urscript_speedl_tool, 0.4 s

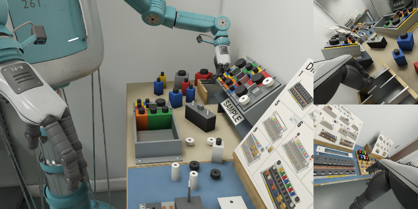R -147 240 302, 0 100 0, 77 0 -64, 96, tips 15 -12 123, 21 106 124, 4 106 125. L 254 427 1032, 0 100 0, -9 0 100, 0, tips 15 -38 124, 16 -52 126, 6 -44 73. Base. Camera 512, 0 46 89, 100 1 0

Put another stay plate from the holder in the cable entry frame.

speedl(in_tool([0.000, 0.000, 0.000, 0.00, 0.00, 0.00]), a=5) # right
rq_move(0) # right
set_thumb([0.000, 0.000, 0.000]) # right
set_index([0.000, 0.000, 0.000]) # right
set_middle([0.000, 0.000, 0.000]) # right
speedl(in_tool([0.010, -0.003, -0.184, 0.00, 0.00, 0.00]), a=5) # left
rq_move(255) # left
set_thumb([0.000, 0.000, 0.000]) # left
set_index([0.000, 0.000, 0.000]) # left
set_middle([0.000, 0.000, -0.006]) # left
set_base([0.000, 0.000, 0.000])
